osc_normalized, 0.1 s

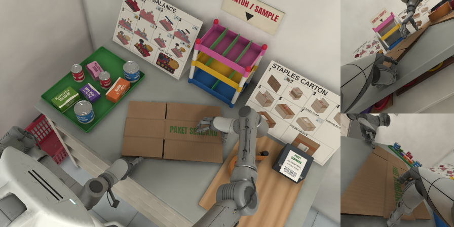R 712 -155 851, -2 20 -98, -12 97 20, 104, tips 8 -14 132, 25 112 135, 7 113 135, -11 113 131. L 403 70 803, 37 -4 -93, -93 7 -37, 0, tips 27 -86 102, 31 -120 131, 5 -44 71, -11 -40 63. Base. Camera 79 -226 2024, 46 21 -86, 50 -86 6

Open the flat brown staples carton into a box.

[-0.006, 0.010, 0.055, 0.000, 0.000, 0.000, -0.85, 0.000, 0.000, 0.000, 0.000, 0.000, 0.000, 0.000, 0.000, 0.000, 0.000, 0.000, 0.000, 0.000, 0.000, 0.000, 0.000, 0.000, 0.000, 1.00, 0.000, 0.000, 0.000, 0.005, 0.006, -0.002, 0.000, 0.000, 0.000, 0.000, 0.000, 0.000, 0.000, 0.000, 0.000]
